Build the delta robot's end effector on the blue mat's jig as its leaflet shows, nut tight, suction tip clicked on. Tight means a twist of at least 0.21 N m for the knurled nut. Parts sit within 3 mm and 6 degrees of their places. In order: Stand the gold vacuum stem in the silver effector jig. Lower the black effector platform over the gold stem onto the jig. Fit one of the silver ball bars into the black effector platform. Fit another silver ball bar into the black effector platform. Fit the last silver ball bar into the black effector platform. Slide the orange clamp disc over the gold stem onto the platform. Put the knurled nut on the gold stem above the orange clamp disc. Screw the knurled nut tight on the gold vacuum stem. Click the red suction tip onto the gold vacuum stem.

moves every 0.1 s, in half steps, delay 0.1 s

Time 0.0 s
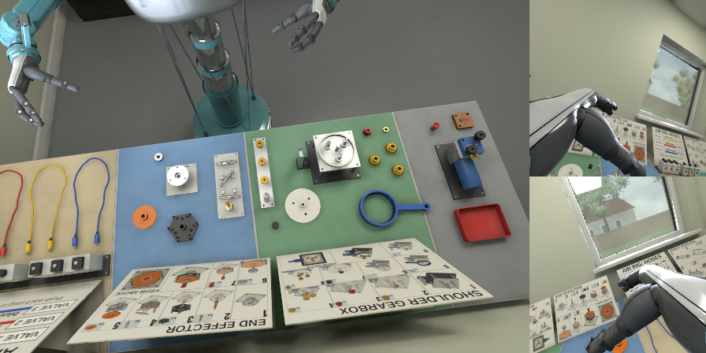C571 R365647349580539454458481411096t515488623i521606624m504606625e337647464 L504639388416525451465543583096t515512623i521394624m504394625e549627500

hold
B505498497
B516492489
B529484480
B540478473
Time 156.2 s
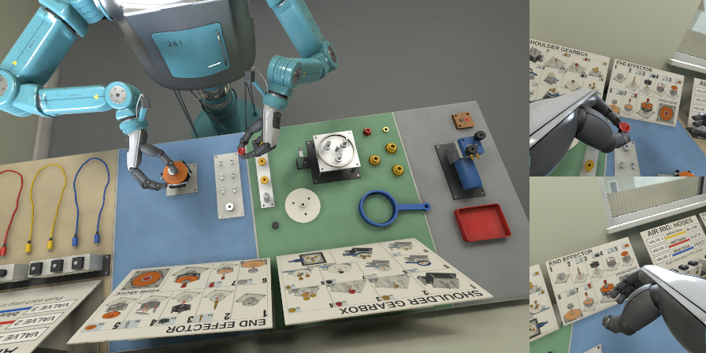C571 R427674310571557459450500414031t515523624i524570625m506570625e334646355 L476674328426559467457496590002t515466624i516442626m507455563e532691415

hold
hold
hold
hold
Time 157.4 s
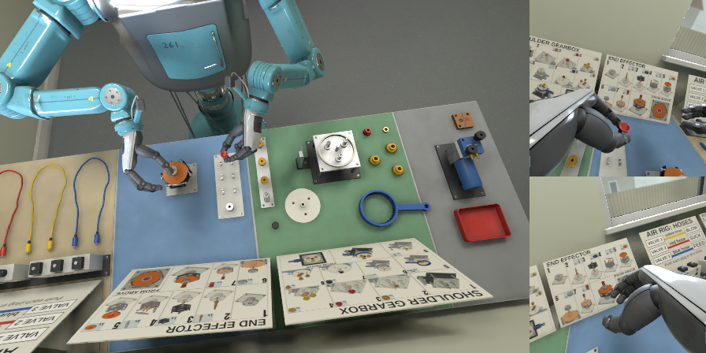C571 R425674310571557459450500413031t515523624i524570625m506570625e332646354 L463678327426559467457496590002t515466624i516442626m507455563e522695412

L395534502
L395534502e428518489
L395534502e450504478
L399534501e468492467
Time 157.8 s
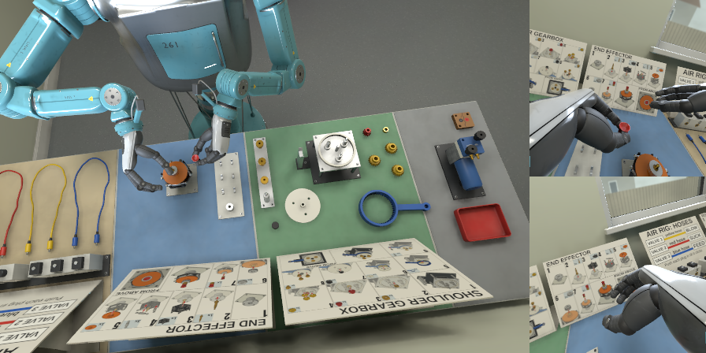C571 R425674310571557459450500413031t515523624i524570625m506570625e332646354 L441685328426559467457496590002t515466624i516442626m507455563e506700409

L409534500e464494475
L424532502e454502490
L453530503e468508505
L482528501e489508511
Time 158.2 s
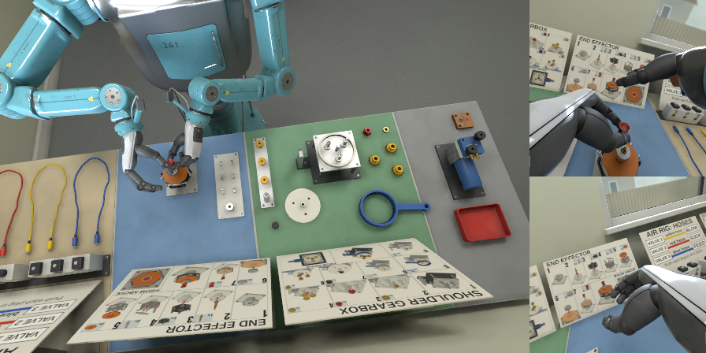C571 R425674310571557459450500413031t515523624i524570625m506570625e332646354 L422692328426559467456496590002t516466624i516442626m507455563e498700404

L498520499e500504508
L500508500e501502504
hold
hold
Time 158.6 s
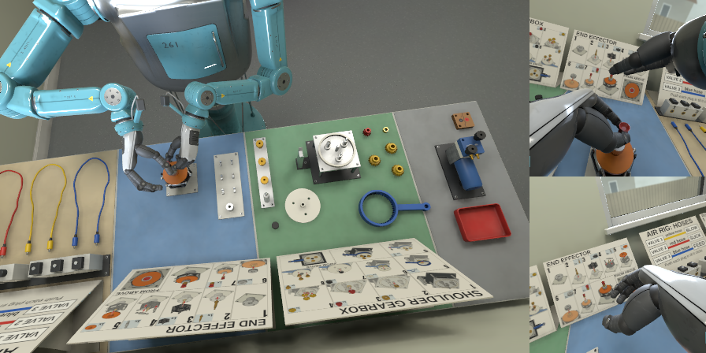C571 R425674310571557459450500413031t515523624i524570625m506570625e332646354 L420696328426559467457496590002t516466624i516442626m507455563e496701406

hold
hold
R497502505500494500500t500503500i500498500m500497500 L500502500494498502500
R493506510500486500500t500505500i500496500m500495500 L502504499490498501500
R486510518500478500500m500495500 L502504499485498500500
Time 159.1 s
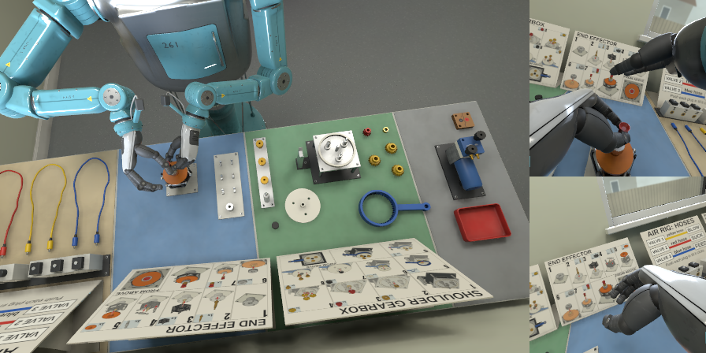C571 R425675310572557461452500412029t515524624i524569625m506569625e332646354 L420696328426558465456498590002t516466624i516442626m507455563e496701406

R484512523500472500500t500504500i500496500m500495500 L502506499485500500500
R481514528500466500500t500504500i500496500m500495500 L500512500492500500500
R480514533500462500500t500504500i500496500m500495500 L500514500
R480516533500460500500t500504500i500496500m500495500 L498510501
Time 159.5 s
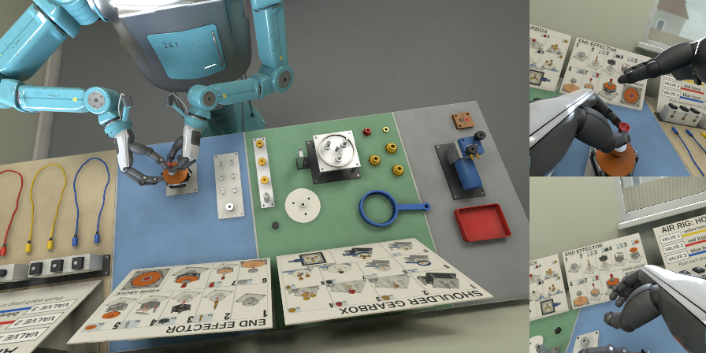C571 R422677316578558477472500404018t515530624i524564625m506562625e322645361 L420698327426555460456505589002t516466624i516442626m507455563e497703410

R479516531502458499500t500504500i500496500m500495500
R481516530502460499500t500504500i500496500m500495500e461474538
R481516530500462500500t500504500i500496500m500495500e471474531
R483516528500464500500t500504500i500496500m500495500 L500502500t500483494
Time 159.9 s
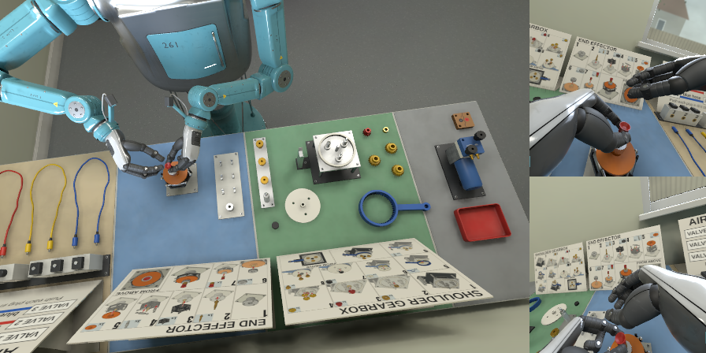C571 R418681324582558501501500400008t515534624i524559625m506556625e312642370 L420699328426555460456505589002t517466624i516443626m507455563e497703410

R486516523502468499500t500504500i500496500m500495500
R492522515502480499500t500505500i500495500
R497526505500492500500t500505500i500495500
R499520502t500505500i500495500
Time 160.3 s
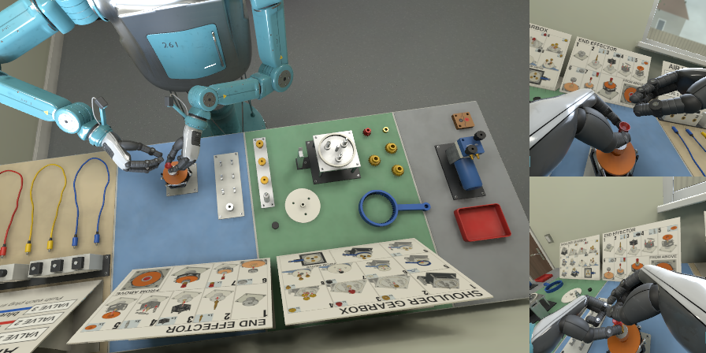C571 R416685328580557516519500402000t515539624i524554625m506551626e309638374 L420699328426555460456505589002t516466624i516442626m507455563e497703411

Rt500504499i499498500m500498499
Rt501510496i498496498m500495497
Ri498496498
Rt500503499i500499499m500498499
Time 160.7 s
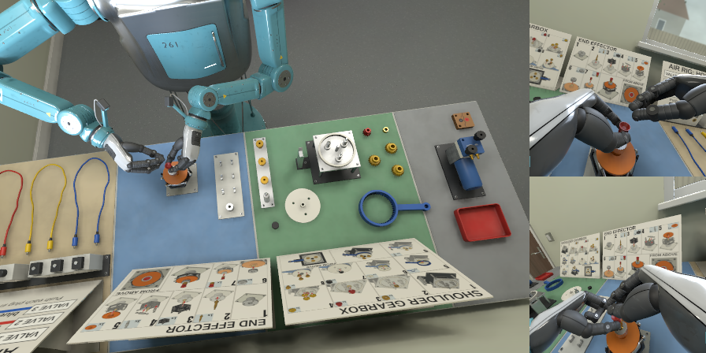C571 R415686329580558516519500402000t516543624i523551625m507550625e309640374 L420699328426555460456505589002t516466624i516442626m507455563e497703411

R506506498
R515516496
R517522495
R512524497
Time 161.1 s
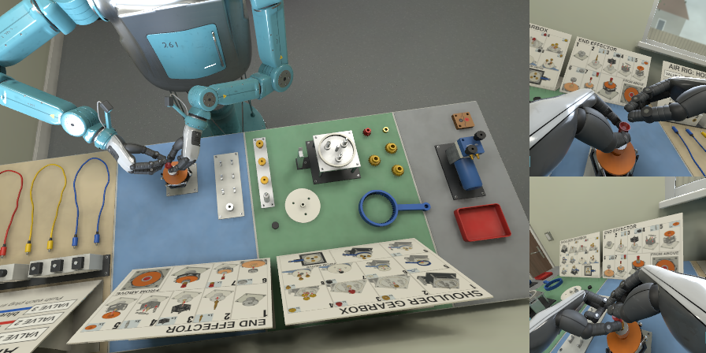C571 R417688328580558516520500402000t515542624i524552625m507550625e310641373 L420699328426555460456505589002t516466624i516442626m507455563e497703411

R506522498 L500504500
R502520499 L500506500
R500520500 L500508500
R500520500 L500510500
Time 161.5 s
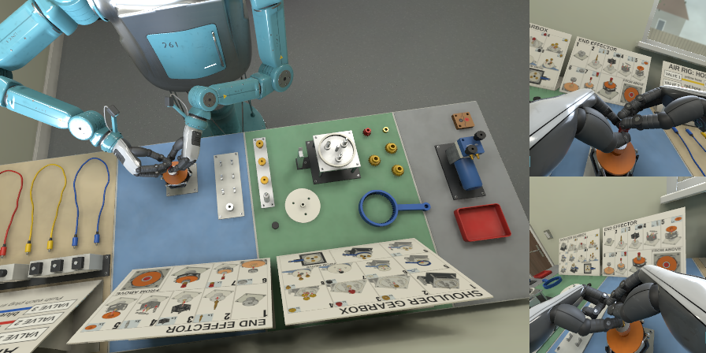C571 R418693328580558516519500402000t515542624i524552625m507550625e311645372 L420699328426555460456505589002t516466624i516442626m507455563e497703411

R500518500m499496499 L500510500t499484494
R498516501
R498502501
R498484501
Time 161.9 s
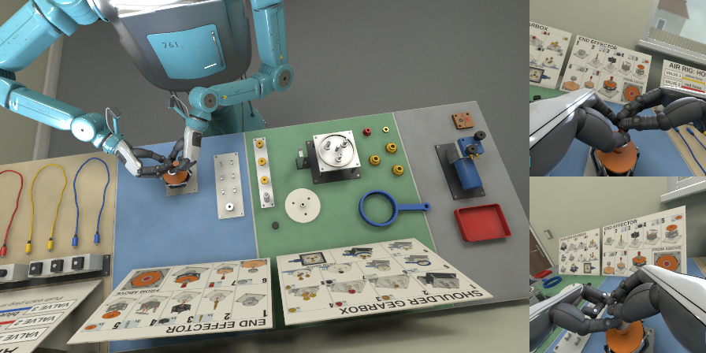C571 R419694328580557516520499402000t516542624i524552625m507550625e312647372 L420700328426555460456505589002t516466624i516442626m507455563e497703411

R487470499m500498499
R466464497m500499499 L500496500
R456470498
R460478497m499499499 L500498500
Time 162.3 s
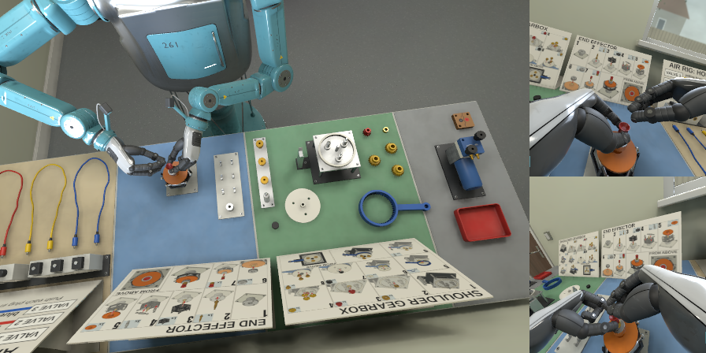C571 R414689328580558516519500402000t516542624i524552625m506550625e309642374 L420700328426555461456505589002t515466624i516442626m507455563e497703411

R475488499m500499499
R487494499
hold
Rm500498499
